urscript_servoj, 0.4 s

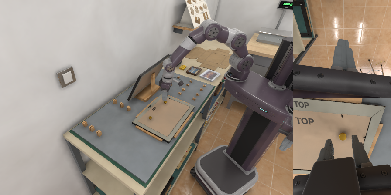R joints 22 33 25 83 0 37 27, 470 -352 79, 2 -1 -100, -75 -67 -1, 40. L joints 15 0 17 128 0 35 0, 314 256 180, -1 0 -100, -26 97 0, 0. Torso joints 765. Base. Camera 1001 355 758, -38 -69 -62, -88 48 0
servoj([0.3781, 0.5741, 0.4449, 1.4483, -0.0036, 0.6534, 0.4657]) # right
rq_move(146) # right
servoj([0.2634, 0.0086, 0.2890, 2.2386, 0.0039, 0.6166, -0.0039]) # left
rq_move(255) # left
set_torso([0.765])
set_base([0.000, 0.000, 0.0000])

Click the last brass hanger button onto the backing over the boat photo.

servoj([0.3063, 0.4108, 0.4165, 1.5312, 0.0041, 0.6967, 0.1568]) # right
rq_move(65) # right
set_base([0.000, 0.000, 0.0002])
